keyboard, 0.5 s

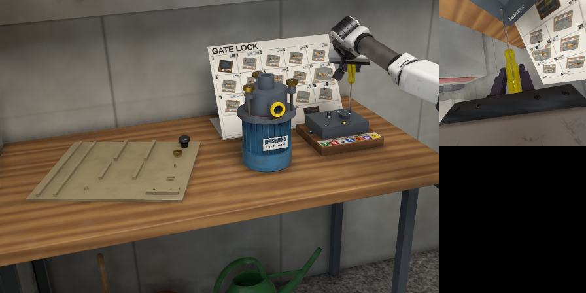R 372 446 1513, 26 63 73, -94 0 34, 26. Base. Camera 663, -2 41 91, 100 5 0

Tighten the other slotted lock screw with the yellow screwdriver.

> a1 f2 w1 e8 x26
